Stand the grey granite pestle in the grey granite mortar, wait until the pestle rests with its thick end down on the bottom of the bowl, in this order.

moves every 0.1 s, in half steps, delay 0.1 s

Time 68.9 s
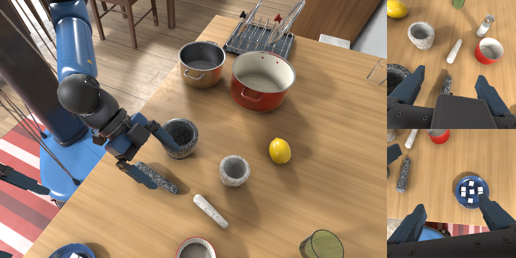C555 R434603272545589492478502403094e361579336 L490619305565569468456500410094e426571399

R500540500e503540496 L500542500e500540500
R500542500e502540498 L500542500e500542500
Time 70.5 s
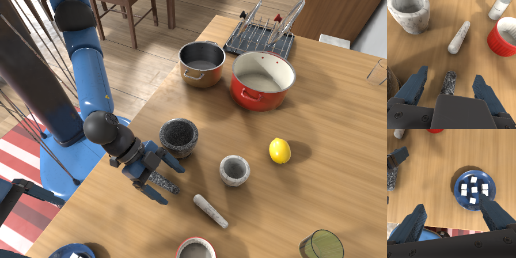C555 R434616272545589492478502403094e361592336 L494642303566568468456500410077e429581394

hold
hold
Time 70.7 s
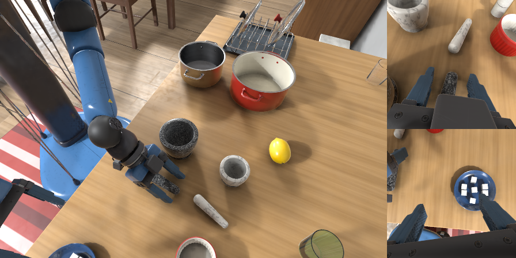C555 R434616272545589492478502403094e361592336 L495644302566568468456500410062e430579392

hold
L500506500500500500460
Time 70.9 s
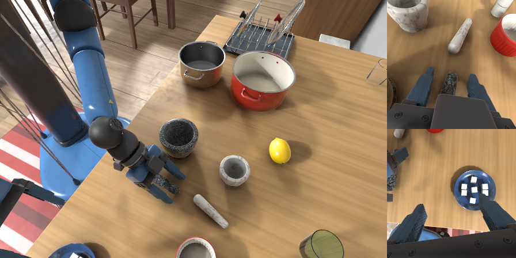C555 R434616272545589492478502403094e361592336 L495644302565568468456500410062e430579392

L500506500500500500460
L500502500500500500460
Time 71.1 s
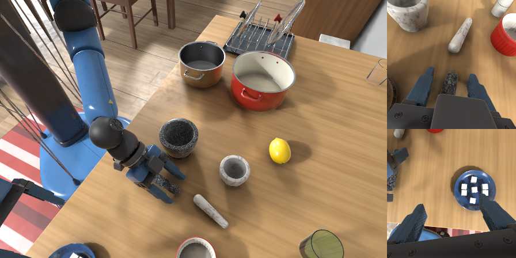C555 R434616272545589492478502403094e361592336 L495645303565568468456500410062e430579392

hold
hold
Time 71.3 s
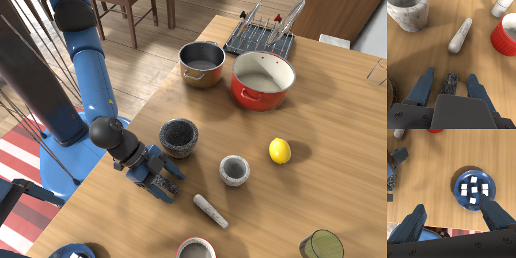C555 R434616272545589492478502403094e361592336 L495644303565568468456500410054e430579392

L500504498500500498460
L500504498500500498468
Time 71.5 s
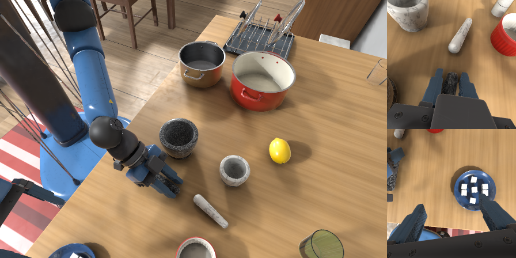C555 R434616272545589492478502403094e361592336 L495645303566568468456500410025e430579392

hold
hold
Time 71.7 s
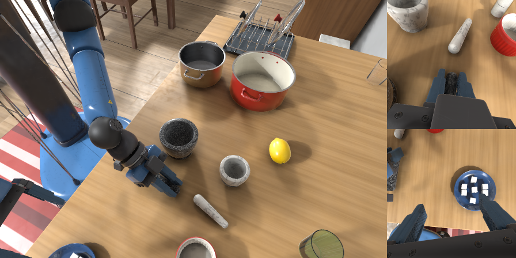C555 R434616272545589492478502403094e361592336 L495645302566568468456500410024e430579392

hold
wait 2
L496496501
